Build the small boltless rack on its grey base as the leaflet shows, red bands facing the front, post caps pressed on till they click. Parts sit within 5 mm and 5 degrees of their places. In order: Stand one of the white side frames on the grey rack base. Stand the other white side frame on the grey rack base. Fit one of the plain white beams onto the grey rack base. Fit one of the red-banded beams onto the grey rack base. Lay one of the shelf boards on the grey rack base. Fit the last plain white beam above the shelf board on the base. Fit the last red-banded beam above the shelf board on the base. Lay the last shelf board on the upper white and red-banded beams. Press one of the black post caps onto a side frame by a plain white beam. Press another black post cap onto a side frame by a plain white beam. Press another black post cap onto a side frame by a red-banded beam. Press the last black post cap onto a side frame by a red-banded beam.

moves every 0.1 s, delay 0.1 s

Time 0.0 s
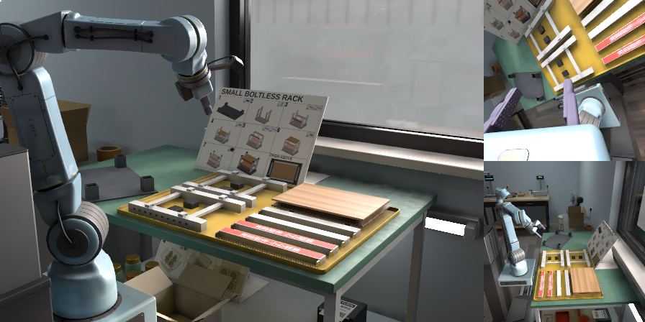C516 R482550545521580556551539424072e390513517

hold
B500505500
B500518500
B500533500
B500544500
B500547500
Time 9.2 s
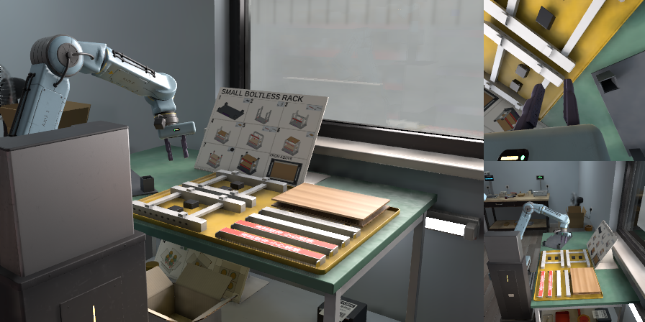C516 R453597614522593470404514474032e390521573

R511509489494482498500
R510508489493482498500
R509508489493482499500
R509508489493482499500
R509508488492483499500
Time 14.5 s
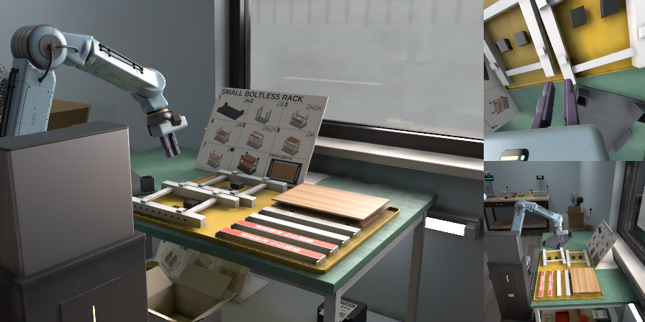C516 R453593610532594489439512422024e387516559

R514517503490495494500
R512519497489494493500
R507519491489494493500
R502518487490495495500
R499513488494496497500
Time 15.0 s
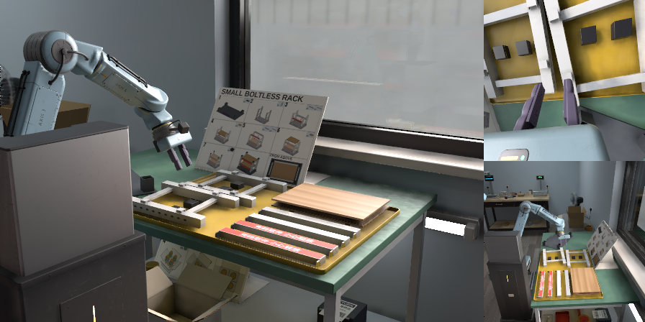C516 R458603608544586475448502415032e389519567

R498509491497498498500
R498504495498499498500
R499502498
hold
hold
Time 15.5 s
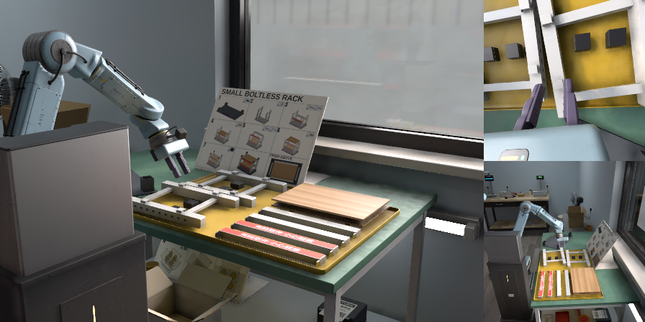C516 R457606605547584473450501413032e388519567

hold
R502504499
R504508498
R506513496
R508516494
R509517494500501501500
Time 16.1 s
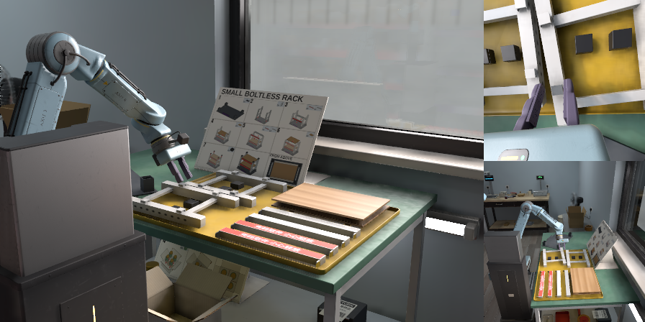C516 R460611604547584473450501413032e390520570

R508516495
R507513496
R506511496
R505508497
R503505498
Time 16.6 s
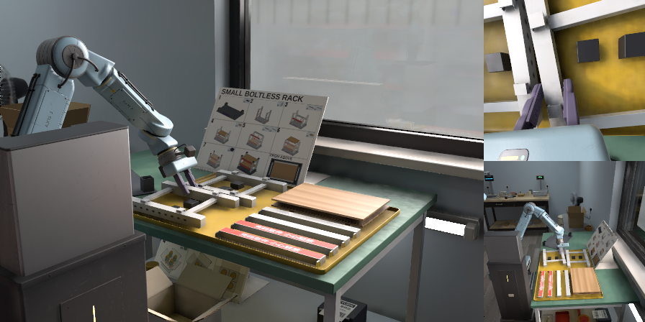C516 R463617602546584473449500414032e393522573

hold
R500501500
R500500500500499500483
hold
hold
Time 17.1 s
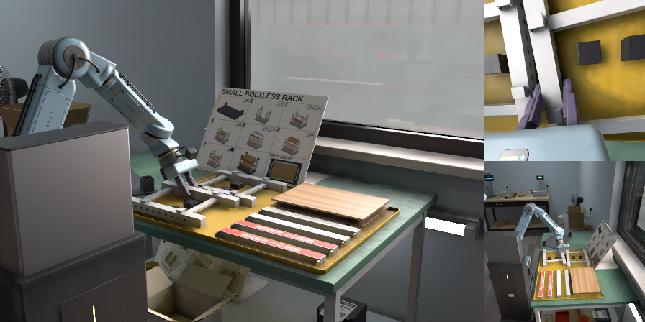C516 R464618601546584473450500413025e394522573

hold
hold
hold
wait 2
R500497500
R500492500
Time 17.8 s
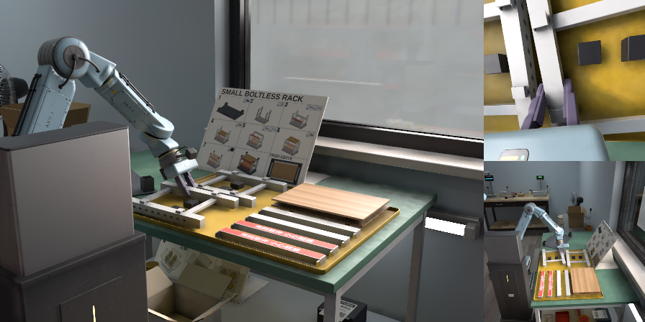C516 R464618601547584474450500413024e394522573

R499483501
R498474501500501500500
R493468505502501502500
R488466510505501504500
R481470516509502506500
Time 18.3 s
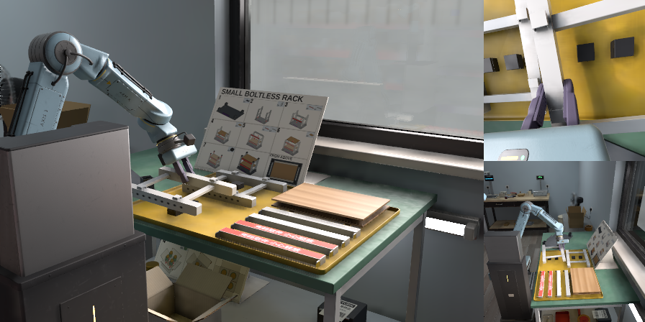C516 R461605604544587478448504414024e390518565

R476474520512503507500
R473476524513503508500
R472476526514503510500
R472477526514504510500
R472476527514504510500
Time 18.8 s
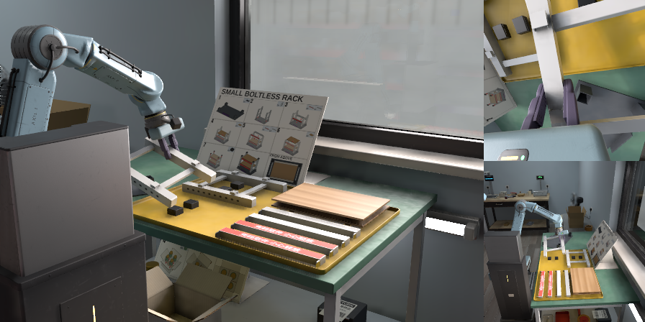C516 R447592616527596501441518422024e385515556

R472476528513503511500
R471475529513504512500
R472476529513504511500
R472475530513504511500
R472477531512504512500
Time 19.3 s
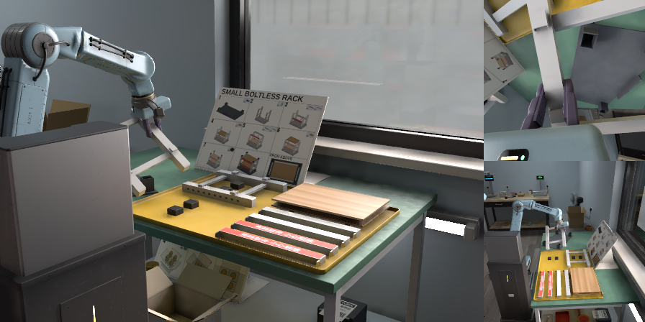C516 R431579632508596526431524432024e382514553

R472479533512504513500
R472483534512504514500
R472486535512504514500
R472489536512504514500
R472490537512503514500
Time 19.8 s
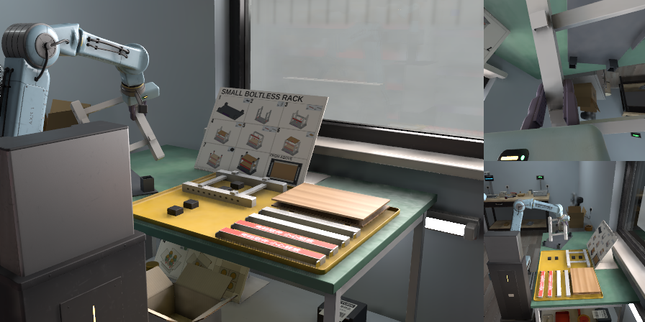C516 R416571651488587548420520444024e382514556

R472490537511503515500
R472490540511503516500
R473490541511502515500e509507518
R473491541510502515500e510508520
R477494538509502515500
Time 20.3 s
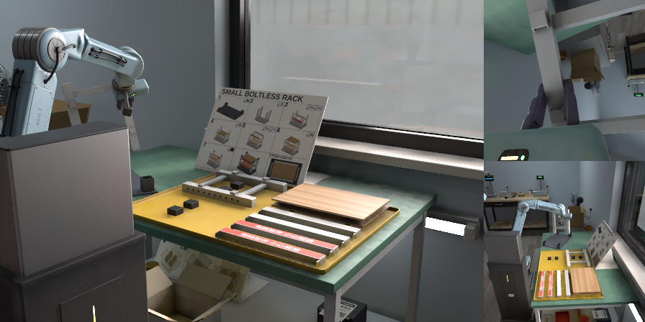C516 R401566672470569566413509451024e385517564

R479499534508501513500
R485506525506501510500
R491510514503501507500
R497510506
R499509502
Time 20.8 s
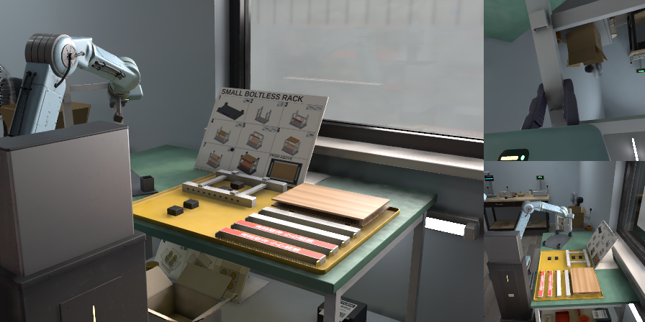C516 R393569684462557573412501453024e388521572

R500504499
R500501499
hold
R500500499499500502500
hold
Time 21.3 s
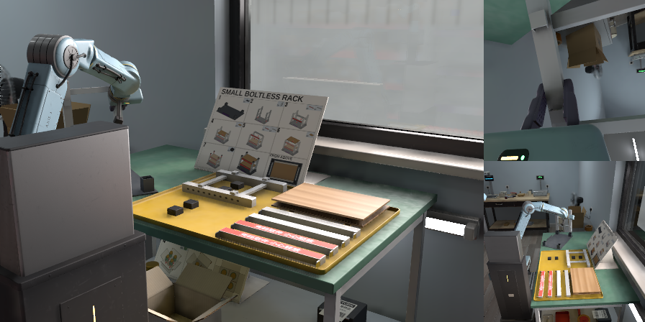C516 R393571684462557572412501453024e388521572

R501499499500500502500
hold
hold
R499499499
R499500499500500503500
R499503498
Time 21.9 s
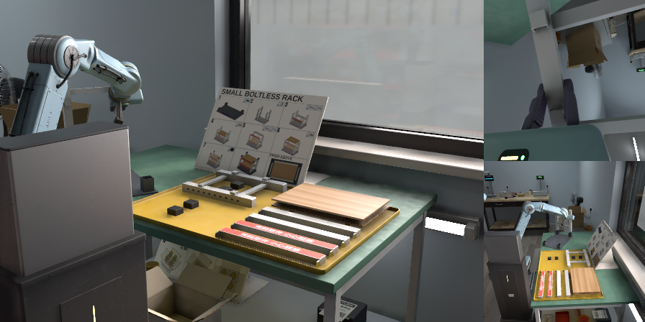C516 R393571684461557573412500453024e389521572

R500506498
R499507499
R499507499
R500505499
R500503499499500502500
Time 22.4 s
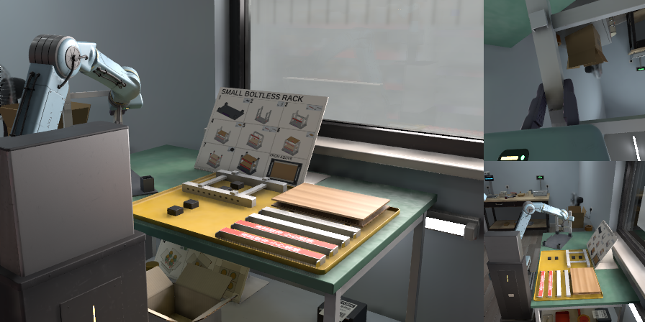C516 R393575684461556573412500453024e390521573

hold
hold
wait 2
R500501499
R500504499
R500508499
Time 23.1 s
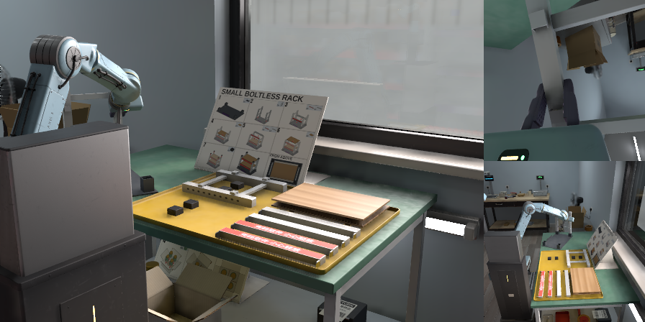C516 R393577684460556573412499453024e390522573

R500512499
R500514499
R500513499
R500508499
R500505499
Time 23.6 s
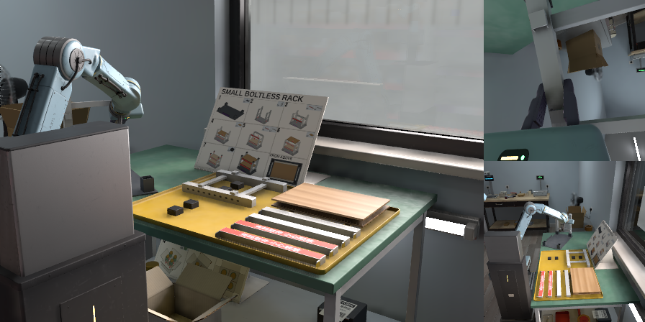C516 R393583684460556573412499453024e392523575

hold
R500501500
hold
hold
hold
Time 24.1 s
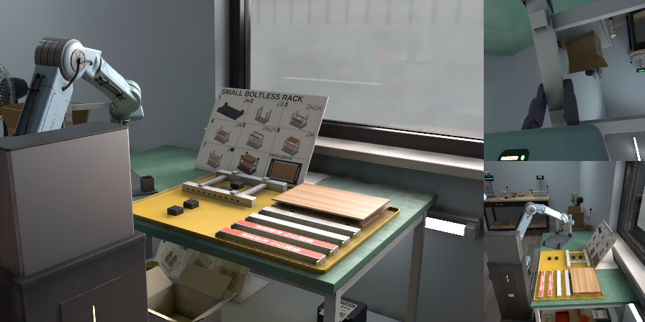C516 R393584684460556573412499453024e392523575

R499502500500500500511
hold
hold
hold
hold
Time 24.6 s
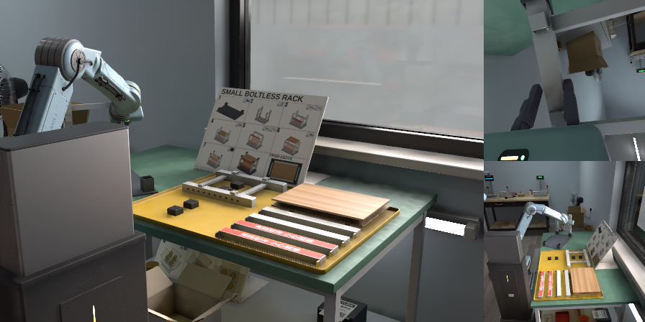C516 R393585684460556573412499453036e392523575

hold
R500500499
R500498498
R501495494
R503493490499499499500
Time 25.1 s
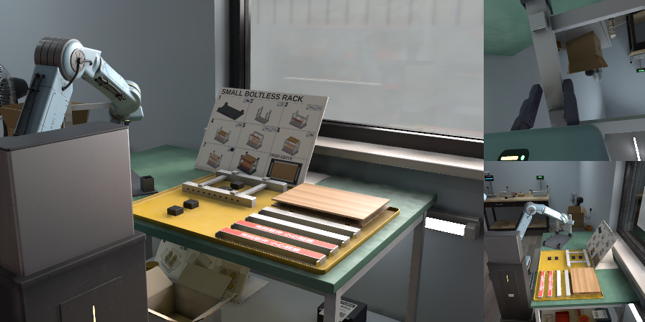C516 R393584683460556573412499453036e391522574

R505490485
R506487481500500499500
R504488474
R502490469
R498494463
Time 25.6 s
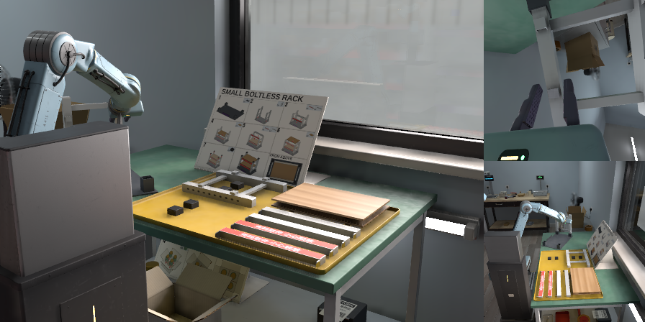C516 R395578670461557572412500452036e388517564

R495497459
R492499460
R492500467
R494500477
R496500484
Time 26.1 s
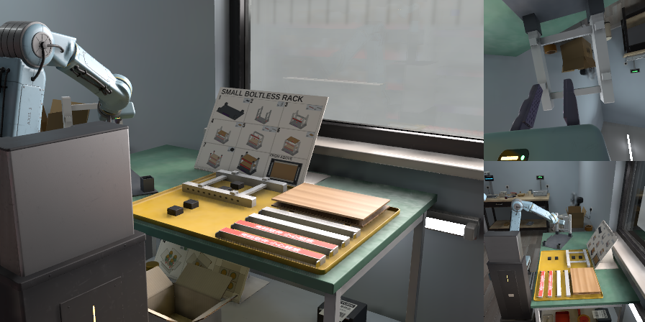C516 R392577651461557572412500452036e380513549

hold
R500500498
hold
hold
B500500497
B500500489
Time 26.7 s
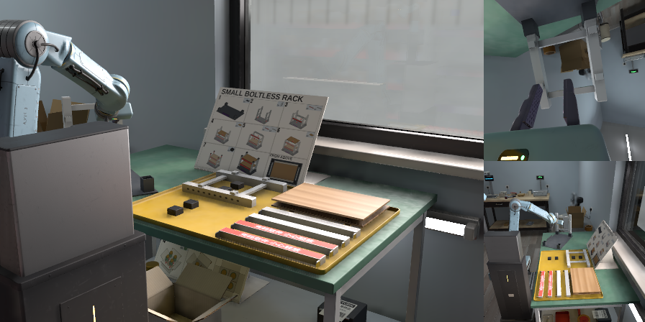C516 R392577649461557572412500452036e379512547

B500500477
B500500465
B500500454
B500500446
B500500438
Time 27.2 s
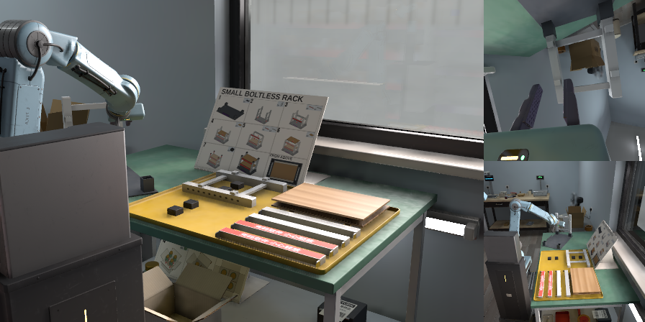C516 R407577647470557576407500463036e383512547

B500500431
B500500426
B500500423
B500500422
B500500426
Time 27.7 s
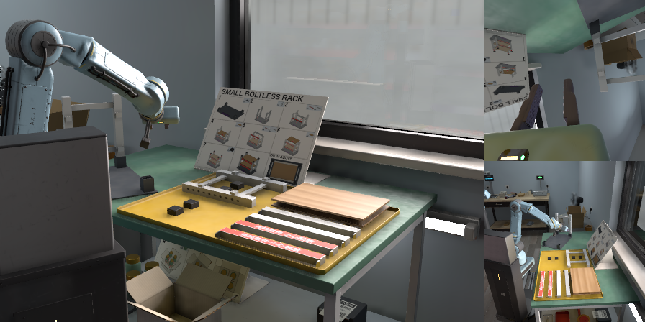C516 R437577638489557581401500487036e388512547

B500500428
B500500434
B500500442
B500500449
B500500460
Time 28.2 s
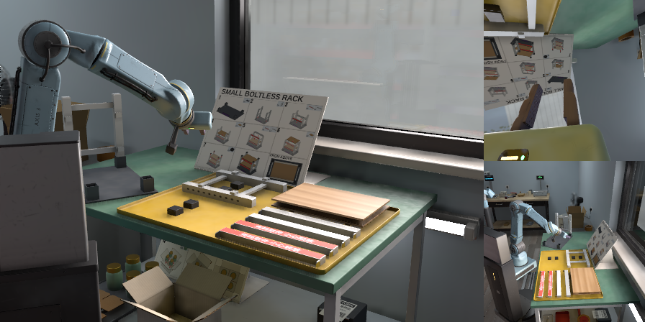C516 R466577618512557581401500515036e395512544

B500500471
B500500483
hold
hold
R503501504498500499500 B500500500
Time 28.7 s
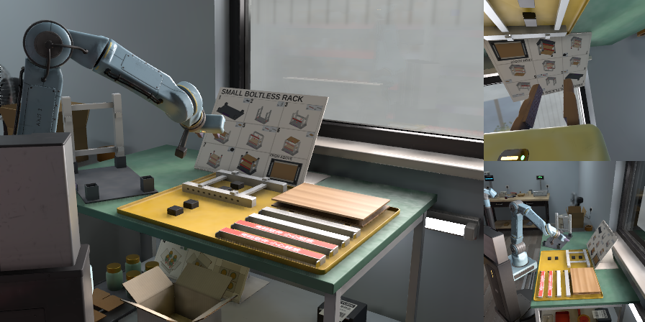C516 R473577611518557580403500522036e396512543

R507503509496499497500
R512506516494498494500
R515507521491498491496
R518509525488497490500
R519510525487496489500
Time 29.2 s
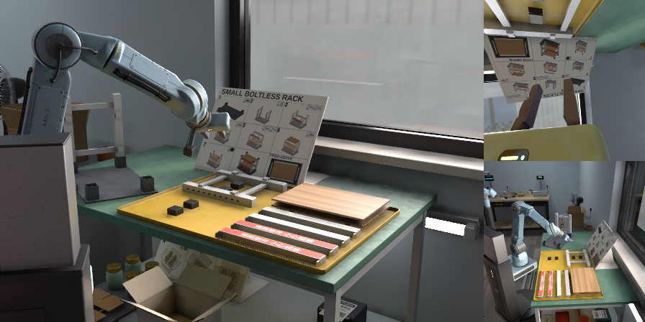C516 R479580619523564573403513519034e403514548

R519511524486496489500
R517510522485496489500
R515510519485496490500
R514510517485495491500
R512510514485495491500
